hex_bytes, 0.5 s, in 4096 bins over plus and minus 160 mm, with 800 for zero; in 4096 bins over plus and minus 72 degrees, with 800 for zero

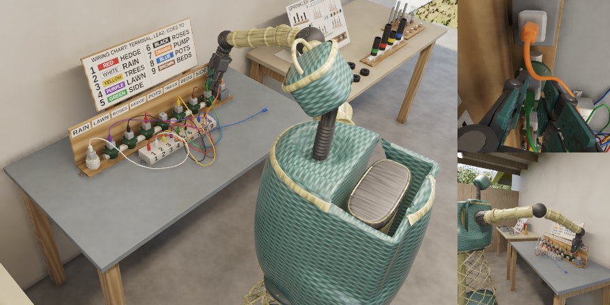R -20 1233 1937, -26 95 -17, 53 0 -85, 22. Base. Camera 1355, 3 65 76, 100 -5 0

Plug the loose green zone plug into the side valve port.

83580B61B8068177FECDC800800800
